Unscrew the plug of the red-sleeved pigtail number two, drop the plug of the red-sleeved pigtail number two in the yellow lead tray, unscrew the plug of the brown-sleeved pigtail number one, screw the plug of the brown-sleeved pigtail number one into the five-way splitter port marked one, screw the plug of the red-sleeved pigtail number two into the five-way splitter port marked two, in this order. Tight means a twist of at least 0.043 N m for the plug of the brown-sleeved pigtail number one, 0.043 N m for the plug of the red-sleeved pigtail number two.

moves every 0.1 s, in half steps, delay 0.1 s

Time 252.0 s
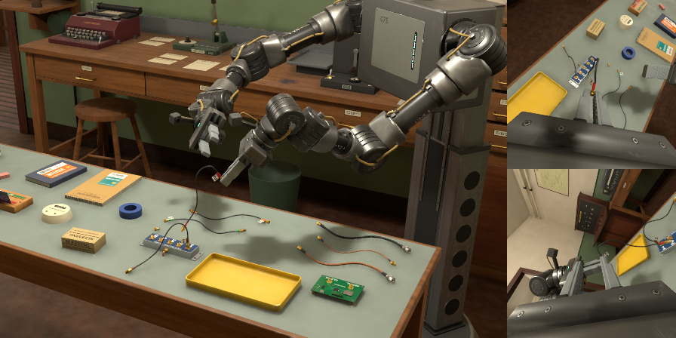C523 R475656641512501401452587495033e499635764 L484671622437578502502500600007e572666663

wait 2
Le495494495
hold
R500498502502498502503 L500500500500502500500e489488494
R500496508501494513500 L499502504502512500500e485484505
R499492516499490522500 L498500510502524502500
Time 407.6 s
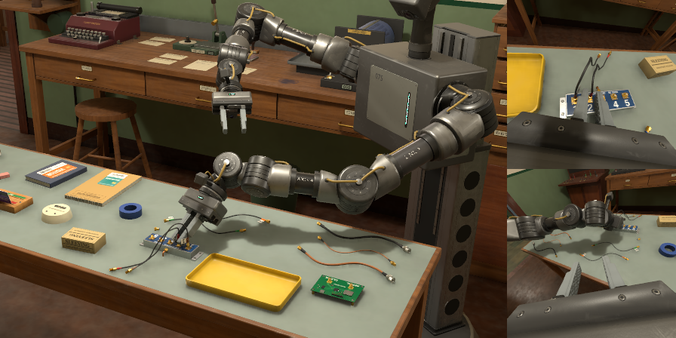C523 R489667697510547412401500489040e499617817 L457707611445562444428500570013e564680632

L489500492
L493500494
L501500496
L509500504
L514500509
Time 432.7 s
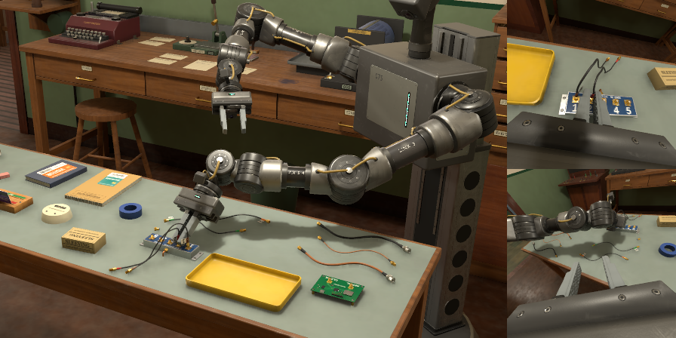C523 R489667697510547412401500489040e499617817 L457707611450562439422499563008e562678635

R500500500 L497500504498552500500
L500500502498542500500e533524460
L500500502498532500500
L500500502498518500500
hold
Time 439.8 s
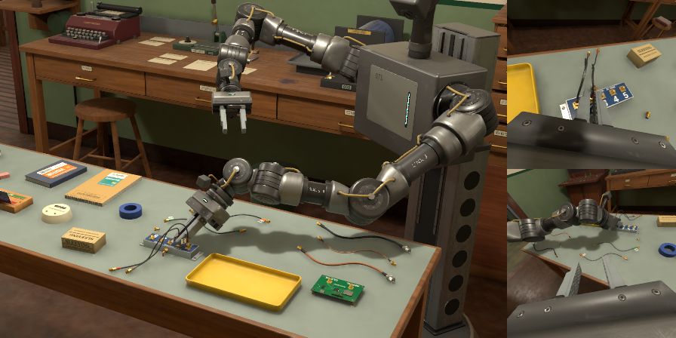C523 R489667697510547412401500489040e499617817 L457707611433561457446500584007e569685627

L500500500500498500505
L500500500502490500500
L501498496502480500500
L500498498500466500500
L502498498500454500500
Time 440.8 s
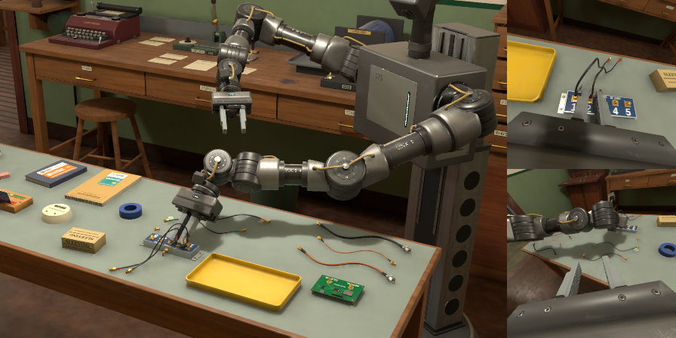C523 R489667697510547412401500489040e498617817 L457707611460562432414499551012e558674642

hold
L498500502500508500500
L498500502500520500500
L498500502500534500500
L498500502500546500500
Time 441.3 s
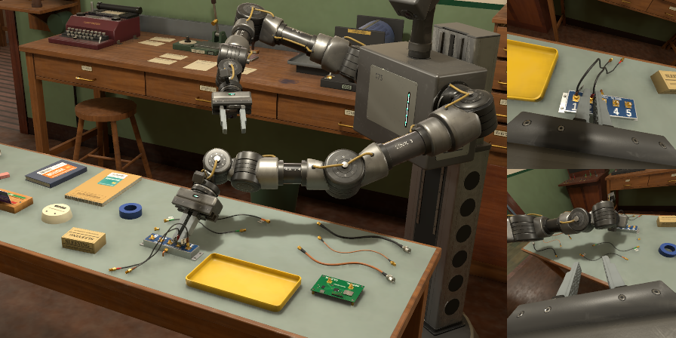C523 R489667697510547412401500489040e498617817 L457707611458562434415500553008e557674643

L498500502498552502500
L498500502498552502500
L498498502498542500500
L498498502498532500510e522514474
L498498502498516500505
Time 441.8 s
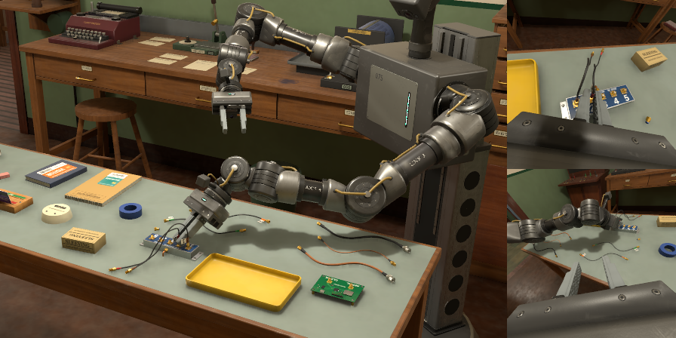C523 R489667697510547412401500489040e499617817 L457707611436562455442499581008e568685630

hold
L500500498500492500500
L503500496500480500500
L502500498500466500500
L502500500500456500500
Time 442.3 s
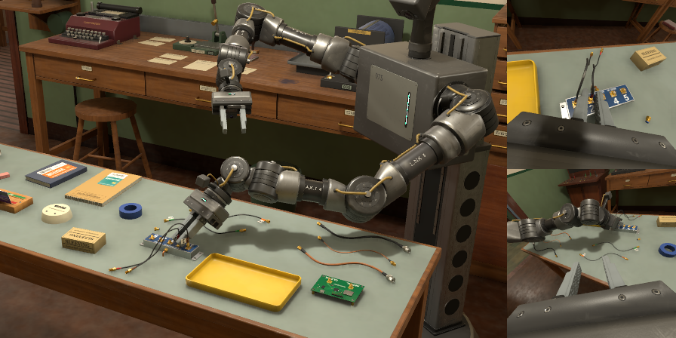C523 R489667696510547412401500489040e498617817 L457707611439562450436500577013e567683630

L502500500500450500500
L502498500500450500500
L502498498500456500500
L502498500500468500487
L502500498498482500500
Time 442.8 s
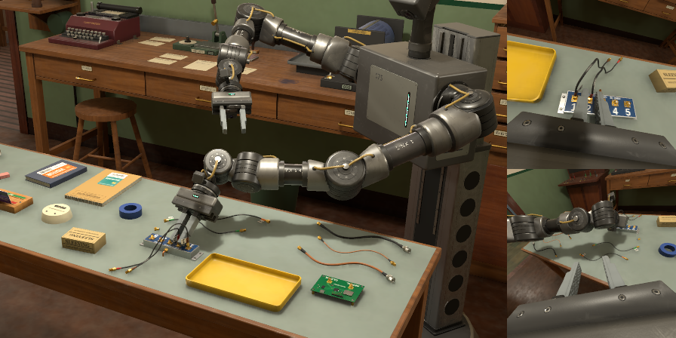C523 R489667697510547412401500489040e498617817 L457707611460562432414499551013e558674642

L502498500498496500500
L500500502500510500500
L500500502500520500500
L498500502500534500500
L497500504500546500500
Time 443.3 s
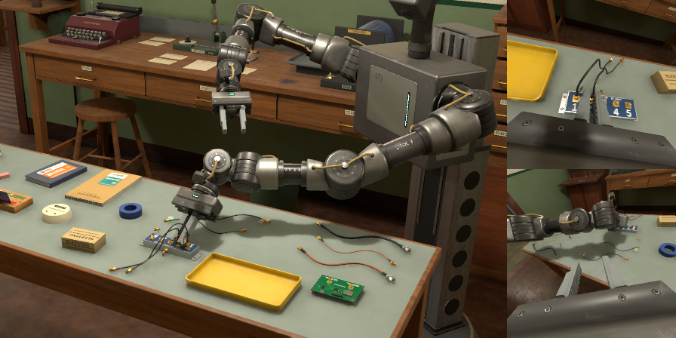C523 R489667697510547412401500489040e498617817 L457707611458561433416500553007e557674642

L497500504500552500500
L497500504500550502500
L499500504498542502500e535528460
L500500502498532500510
L500500502498518500505
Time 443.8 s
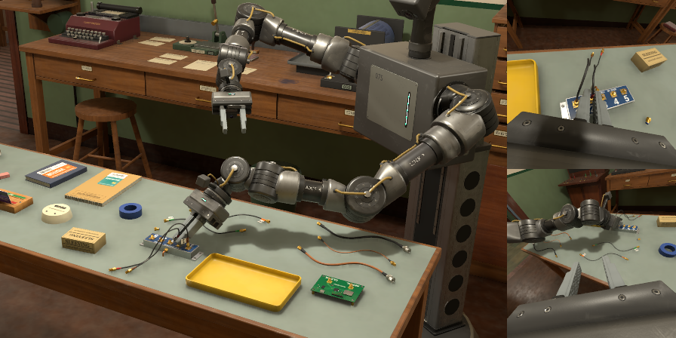C523 R489667697510547412401500489040e498617817 L457707611434561456444500583007e569685628

L500500502500504500500
L502500500500490500500
L503500496500480500500
L501500496500466500500
L500498498500456500500
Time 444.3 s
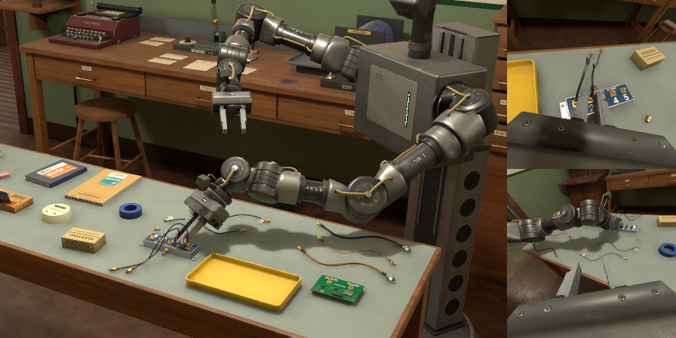C523 R489667697510547412401500489040e498617817 L457707611439561450437500577012e567684630

L502498500500450500500
L502498500500448500500
L502498498500456500500
L502498500500468500488
L504498501500482500500
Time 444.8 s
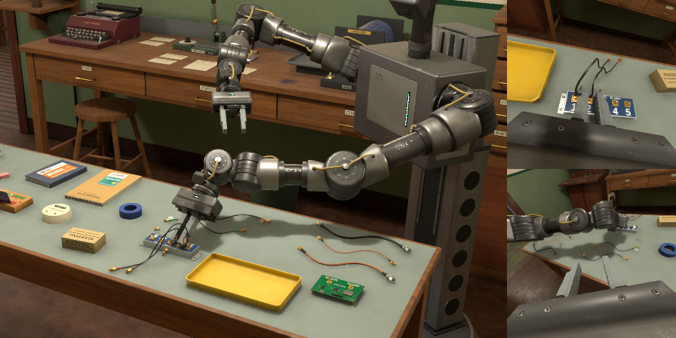C523 R489667697510547412401500489040e498617817 L457707611461561432413499549012e556673644

L502498500500494500500
L500500500500508500500
L498500502500520500500
L498500502500534500500
L498500502500546500500
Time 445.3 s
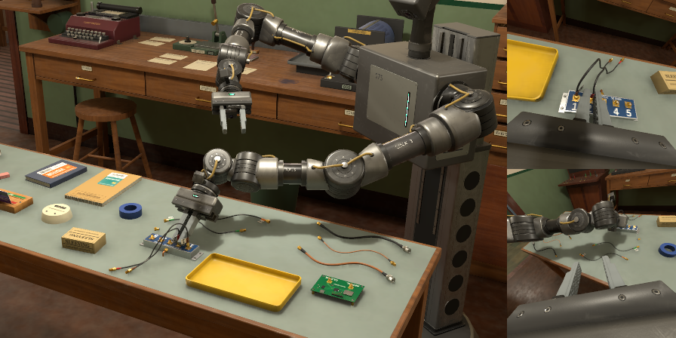C523 R489667697510547412401500489040e498617817 L457707611458562433415500553008e557674643

L498500502498552500500
L498500502498552502500
L498500502498542502500
L498498502498532500500e524516472
L498500502498518500500
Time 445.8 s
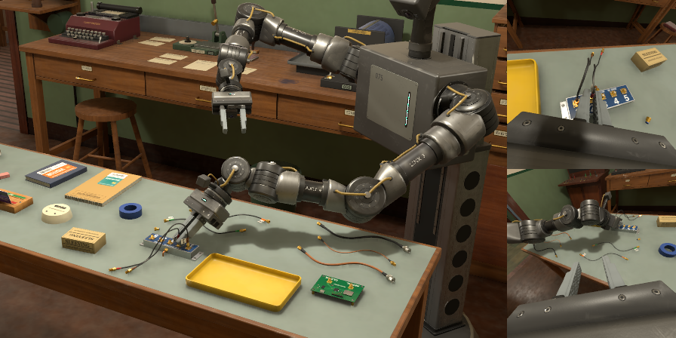C523 R489667697510547412401500489040e498617817 L457707611436561454442499581008e568685630

hold
hold
hold
L500500500500500500510
L500500500500498500505
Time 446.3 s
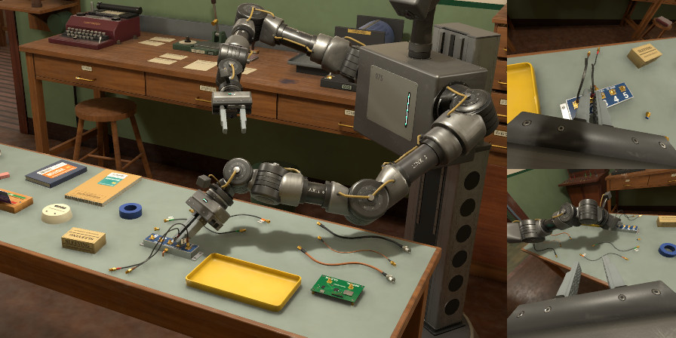C523 R489667697510547412401500489040e499617817 L457707611433561457446500584008e569686628

L500500500500488500500
L500498498500478500500
L500498498500470500500
L500498500500468500500
L502500500500478500500
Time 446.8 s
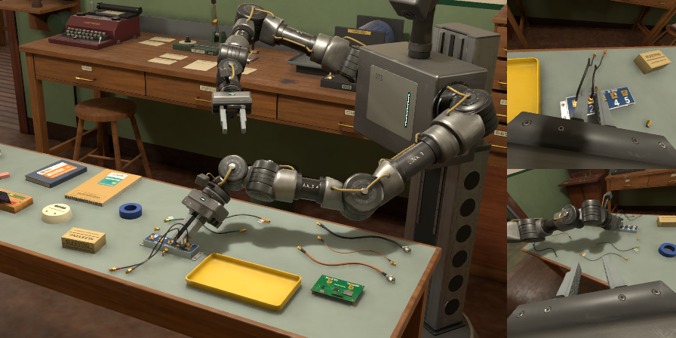C523 R489667697510547412401500489040e499617817 L457707611441561448434500575013e567684630

L502500500
hold
hold
L500500498500484500500
L500500498500466500500
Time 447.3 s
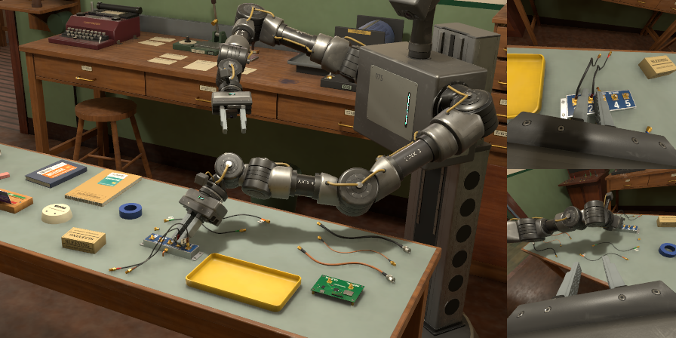C523 R489667697510547412401500489040e498617817 L457707611445561444429500570013e564681633

L500498502500456500500
L502498502500458500487
L504498501500472500500
hold
L500498502
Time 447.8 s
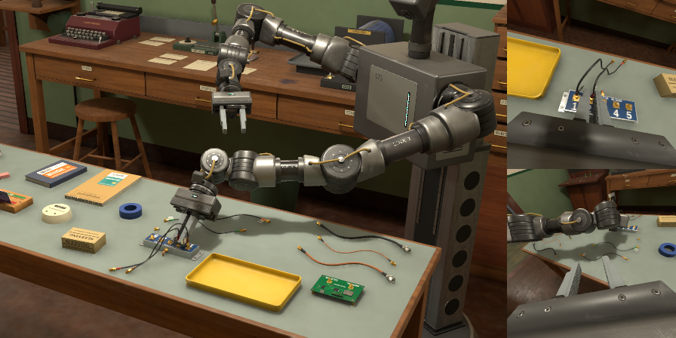C523 R489667697510547412401500489040e498617817 L458707611463562430412500547008e556672646

hold
hold
hold
hold
L500498502500512502500
L498498502500524502500
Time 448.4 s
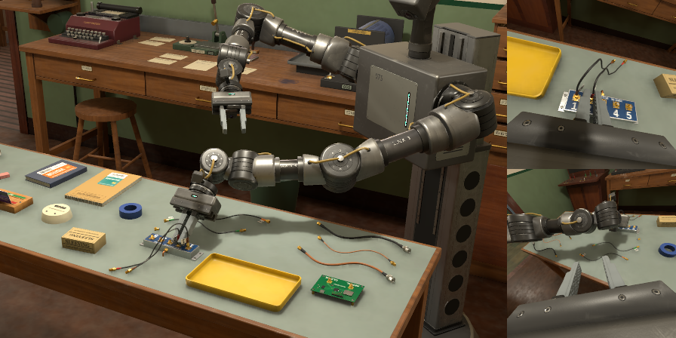C523 R489667697510547412401500489040e499617817 L458707611463562430412500547007e556673645

L498498502500530502500
L498498502500530500500
L498498502500532500500
L500498502498532500500
L500498502498532502500
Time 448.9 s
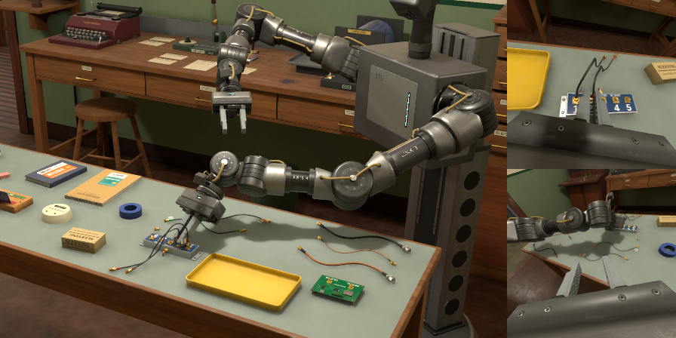C523 R489667697510547412401500489040e499617817 L457707611449562440424500565007e562680636

L500498502500530502500
L500498502500530500500
L500498502498526500500
L500498502498518500500
hold
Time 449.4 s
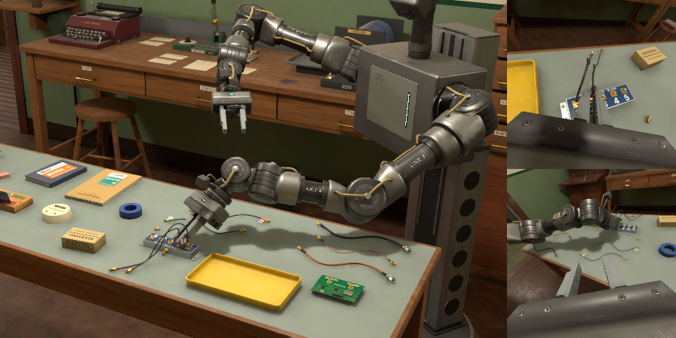C523 R489667697510547412401500489040e499617817 L457707611435562455443500582007e569686629

hold
hold
L500498500500500502510
L500498500500498502505
L500498500500490502500
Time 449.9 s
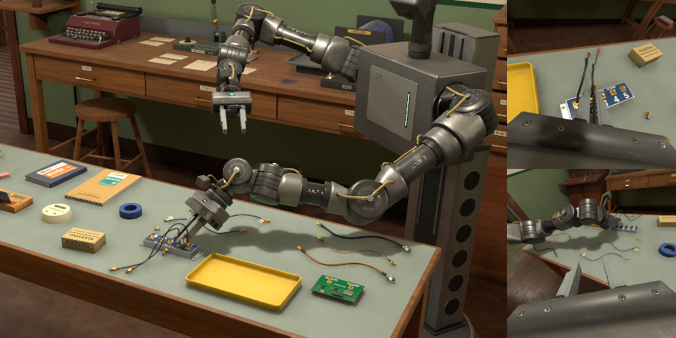C523 R489667697510547412401500489040e499617817 L457707611434561457446500584007e569687629

L500498500500480500500
L502500498502466500500
L502500498502456500500
L502500498500450500500
L502500500500450500500
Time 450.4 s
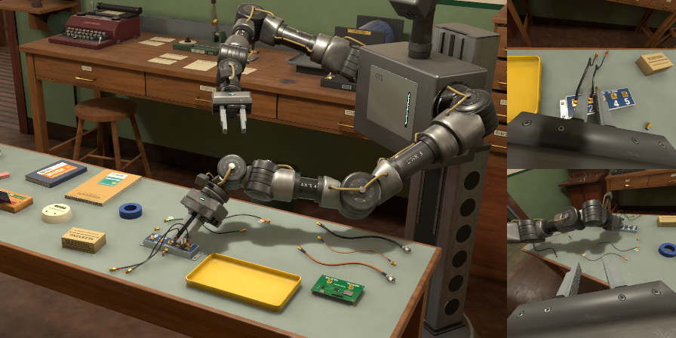C523 R489667697510547412401500489040e499617817 L457707611443561445430499571012e565683633

L502498500500458500500
L504498499500470500488
L502498500500484500500
hold
L500498502
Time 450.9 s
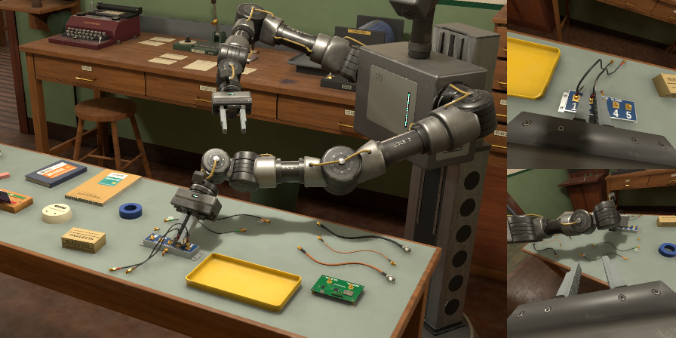C523 R489667697510547412401500489040e498617817 L457707611463561430412499547008e556672646

hold
hold
hold
hold
L500498502500512500500
L497500504500522500500
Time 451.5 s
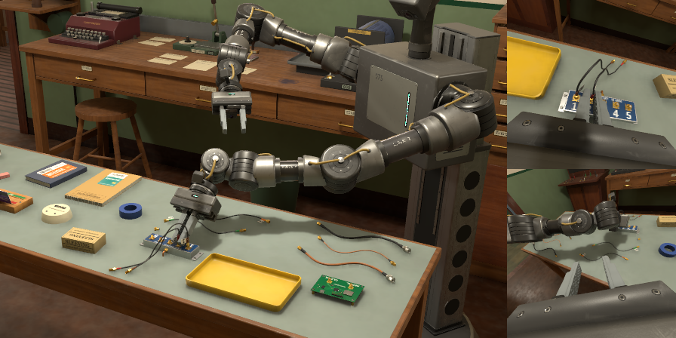C523 R489667697510547412401500489040e498617817 L457707611463562431412500547008e555672646

L497498504500530500500
L499498504498532500500e531532449
L499498504498532500500
L500498502500530502500
L500498502500530502500
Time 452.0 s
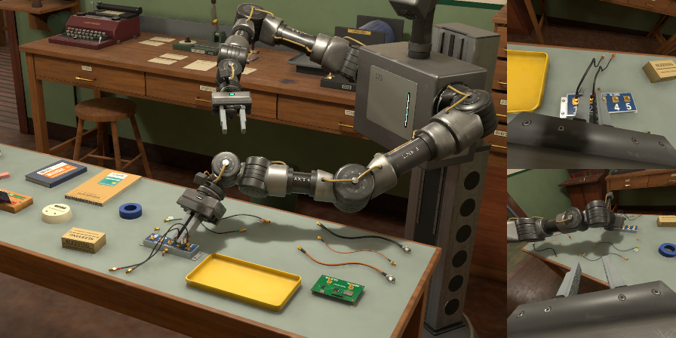C523 R489667697510547412401500489040e498617817 L457707611445562443428500569008e564681634

L500498502498530500500
L500498502498530500500
L500498502500528500500
L500498502500518500500
hold
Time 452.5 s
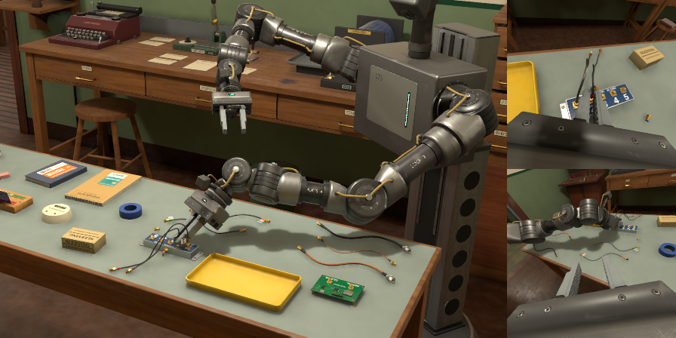C523 R489667697510547412401500489040e499617817 L457707611434562457445499583008e569686629

hold
L500498502500498500510
L500498500500498500505
L502498500500490502500
L502498500500480502500
L502500498500466500500
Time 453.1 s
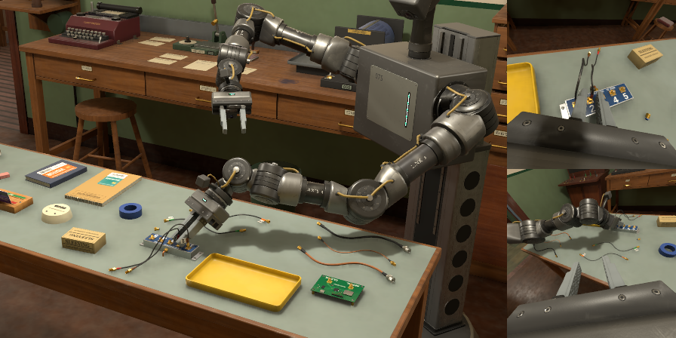C523 R489667697510547412401500489040e499617817 L457707611434561456444500583013e569686629

L500502498500456498500
L500500498500450500500
L502500498500450500500
L504498499500458500500
L504498499500468500487
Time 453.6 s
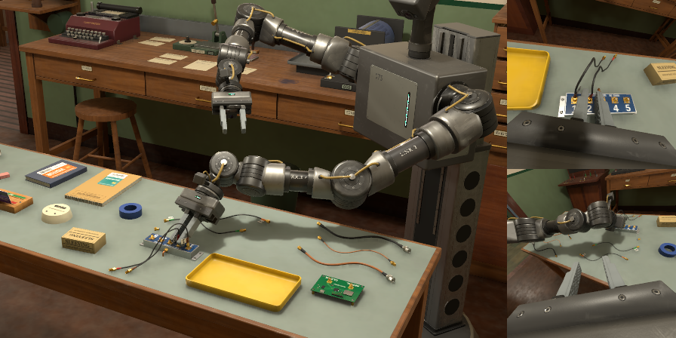C523 R489667697510547412401500489040e498617817 L457707611453561436419500559013e560678639

hold
hold
hold
hold
hold
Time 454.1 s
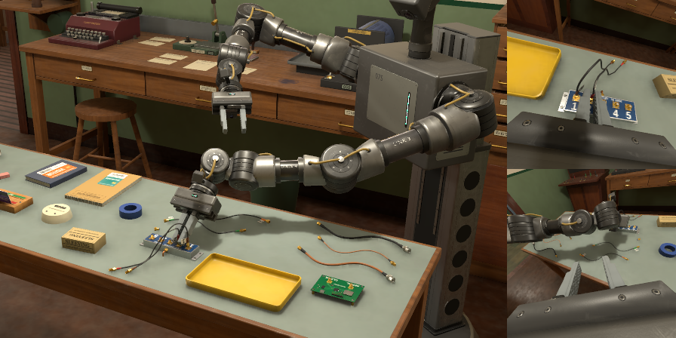C523 R489667697510547412401500489040e498617817 L458707611463561430412500547007e555672647

hold
hold
L498500502500512500500
L498500502500522500500
L498500502500530500500
L498500502500532500500
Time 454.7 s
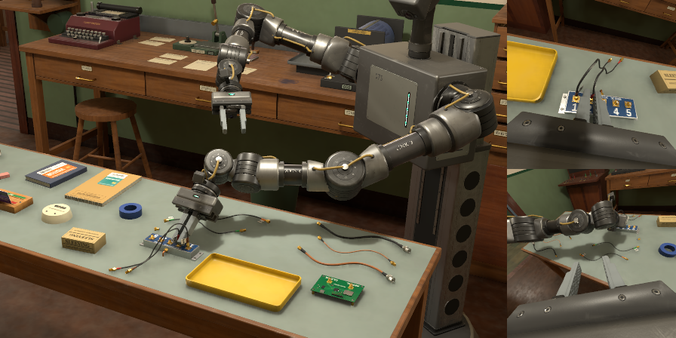C523 R489667697510547412401500489040e498617817 L457707611457561434416500554007e558675643

L498500502500532500500
L498500502500530500500
L498500502500530500500e528522465
L500500502498530502500
L500500502498530502500
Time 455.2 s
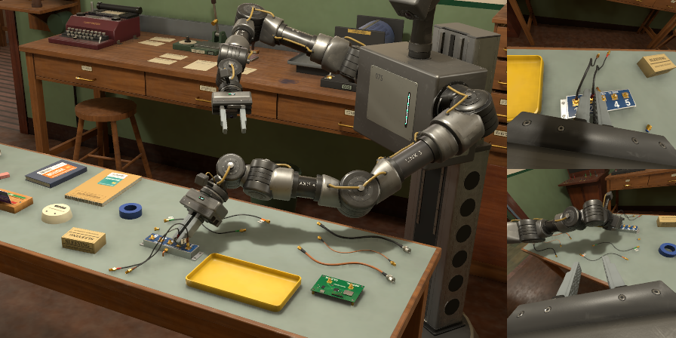C523 R489667697510547412401500489040e499617817 L457707611441562447433500574007e565683633

L500500502500528500500
L500500502500518498500
hold
hold
L500500500500500500510
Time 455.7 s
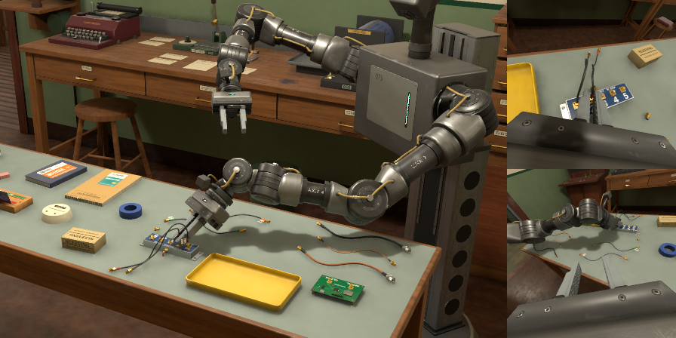C523 R489667697510547412401500489040e499617817 L457707611434561457445500584007e569686629

L500500500500498500505
L500500500500490500500
L500500498500480500500
L502500498500468500500
L502500498502456500500
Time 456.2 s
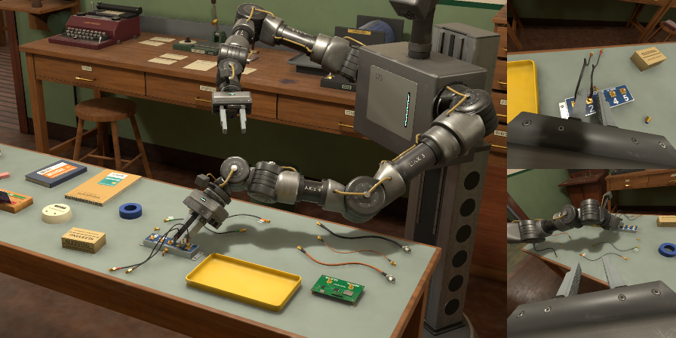C523 R489667697510547412401500489040e499617817 L457707611439561450436500577017e567684631

L502498498500450500500
L502498500500450500500
L502498498500458500500
L502498498500468500488
L502498500500482500500
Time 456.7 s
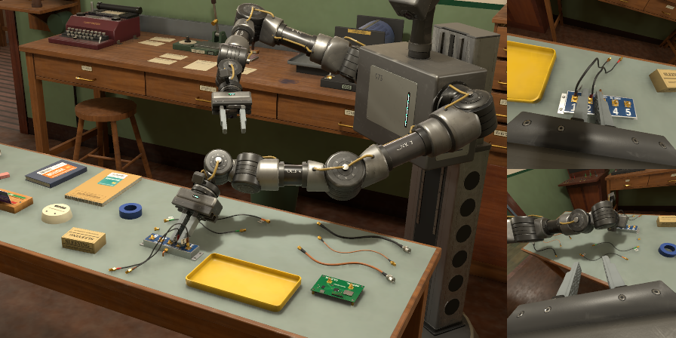C523 R489667697510547412401500489040e498617817 L457707610460562432414500551008e558675642

hold
L500496502
L500496502500502502500
Re501494496
hold
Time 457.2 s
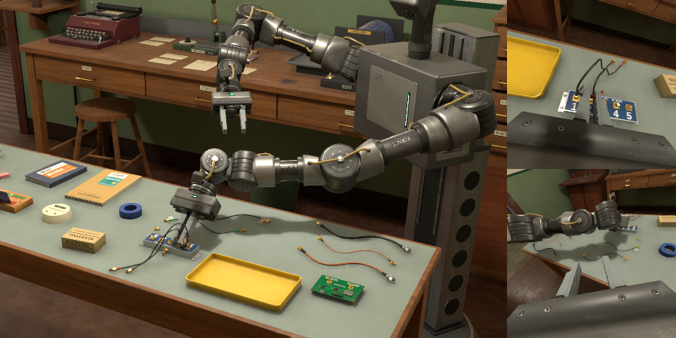C523 R489667697510547412401500489040e498617817 L457707610463561430411500547008e555672647

hold
hold
L499498504500512500500
L499498504500522500500
L499498504500530500500
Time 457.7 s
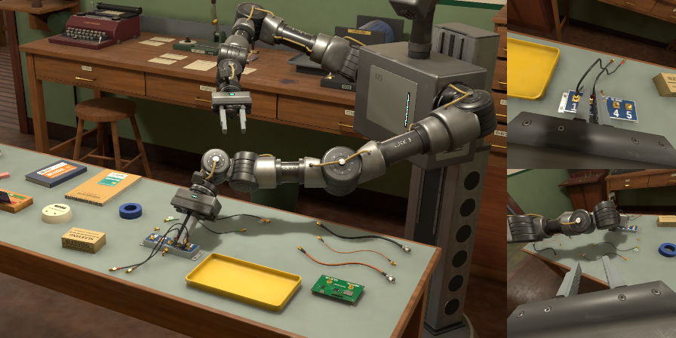C523 R489667697510547412401500489040e499616817 L457707611460562432413500550008e556673645

L499498504500532500500
L500498502500532500500
L498498502498530500500
L498498502498530502500
L500496502498530502500
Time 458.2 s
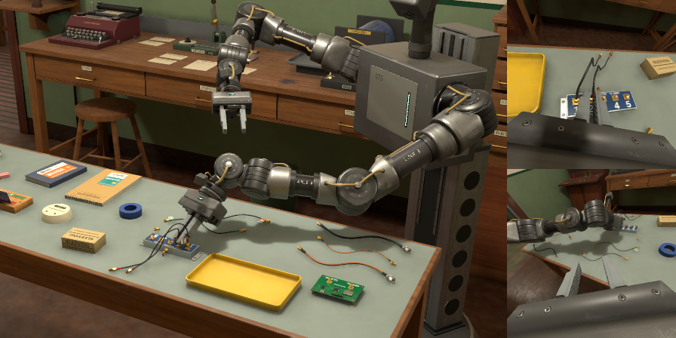C523 R489667697510547412401500489040e499616817 L457707611444562444429500571007e564682634

L500496502500530502500
L500496502500526500500
L500496502500518500500
hold
hold
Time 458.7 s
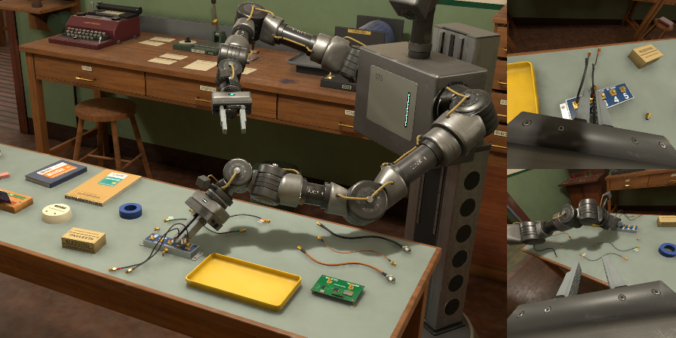C523 R489667697510547412401500489040e499616817 L457707611434562457446500584007e569687630

hold
L500496500500500502510
L500496500500498500505
L500498500500490500500
L502500498500480500500
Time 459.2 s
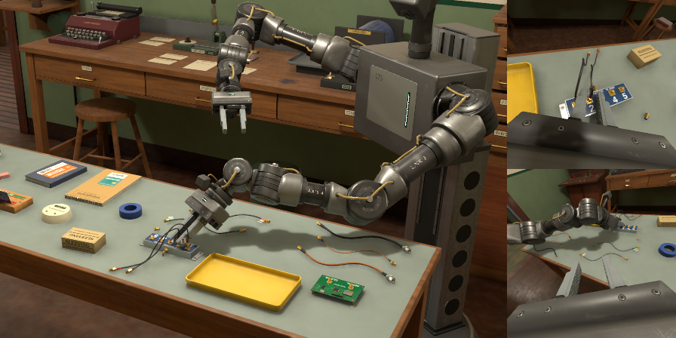C523 R489667697510547412401500489040e499616817 L457706612434561457445500583017e569687630

L502500498500468500500
L502502498500456500500
L502502498500450500500
L502500498500450500500
L502498498500458500500
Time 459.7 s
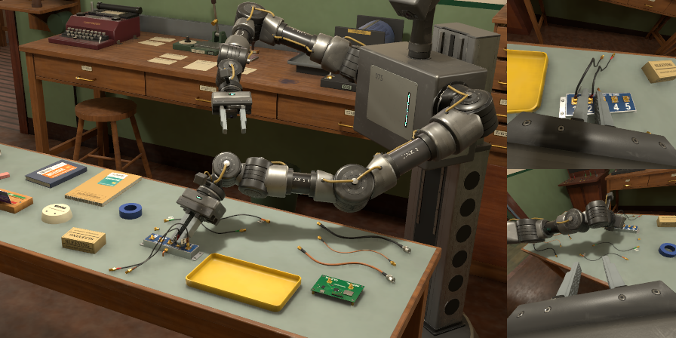C523 R489667697510547412401500489040e499616817 L457707611451561439422499562012e562681636

L504496499500468500488
L504498501
hold
hold
hold
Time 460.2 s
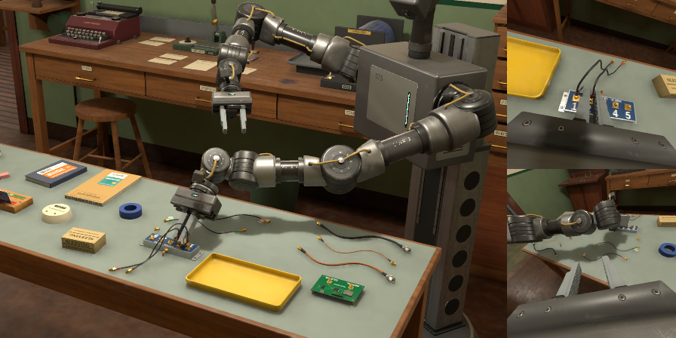C523 R489667697510547412401500489040e499616817 L458706611463561431412499547008e556673647

hold
hold
L500502500500500500500
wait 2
L498502502500506500500
L498502502500512500500
L498502502500518500500
L498502502500518500500
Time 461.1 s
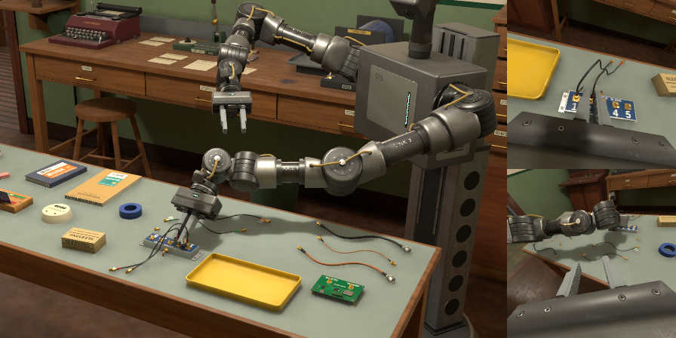C523 R489667697510547412401500489040e499616817 L457706611459561432414499551008e558675643

L498502502500518500500
L498502502500518500500
hold
L498502500500506500500
hold
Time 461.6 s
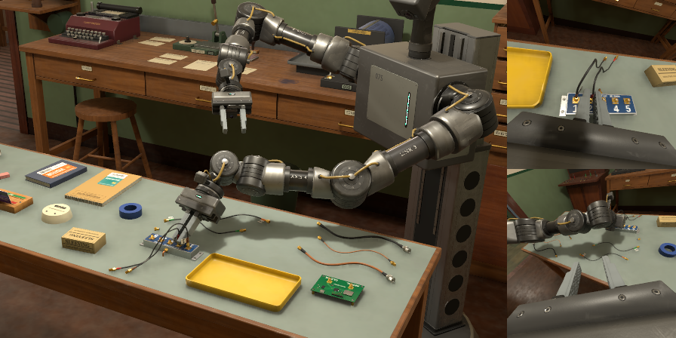C523 R489667697510547412401500489040e499616817 L457706611451561437421499561008e561679638

hold
hold
L500500500500500500500
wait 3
L500500500500500500510
L500500500500500500505
hold
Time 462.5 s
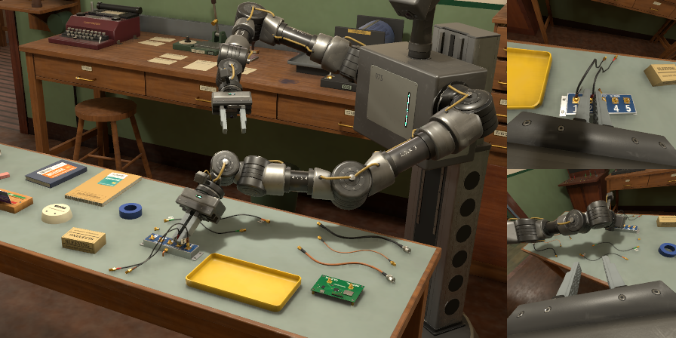C523 R489667697510547412401500489040e499616817 L457706611451561437421500561008e561679638

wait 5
L500500500
hold
hold
L500500500500500500487
hold
hold
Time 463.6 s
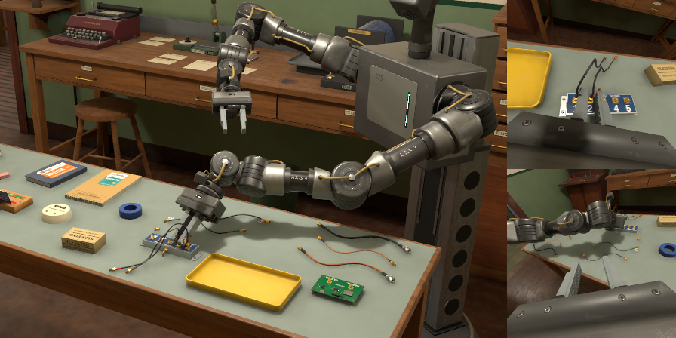C523 R489667697510547412401500489040e499616817 L457706611451561437421500561009e561679638

hold
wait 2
L498500500500510500500
L498500502500520500500
L498500502500526500500
L498500500500526500500
